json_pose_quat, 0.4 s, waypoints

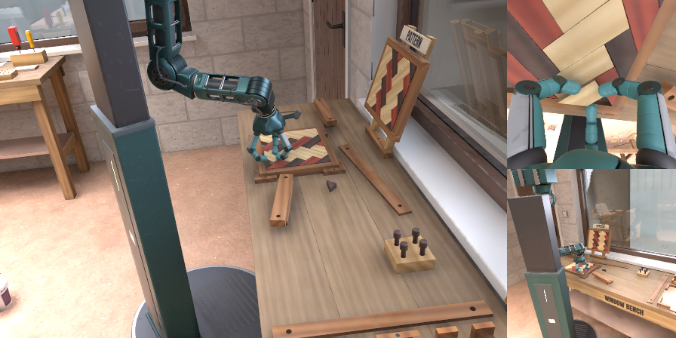R 264 -117 830, 1 -8 -100, -67 -74 6, 33, tips 0 -27 137, 18 10 136, -24 14 137. Base. Camera -354 -1180 1479, 40 78 -48, 86 -50 -10
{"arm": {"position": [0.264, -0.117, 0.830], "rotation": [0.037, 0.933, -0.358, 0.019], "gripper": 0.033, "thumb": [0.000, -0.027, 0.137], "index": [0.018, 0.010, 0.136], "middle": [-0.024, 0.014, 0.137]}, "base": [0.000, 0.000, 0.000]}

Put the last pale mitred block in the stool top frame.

{"arm": {"position": [0.263, -0.117, 0.827], "rotation": [0.039, 0.933, -0.358, 0.027], "gripper": 0.018, "thumb": [0.000, -0.024, 0.135], "index": [0.017, 0.010, 0.135], "middle": [-0.019, 0.011, 0.134]}}
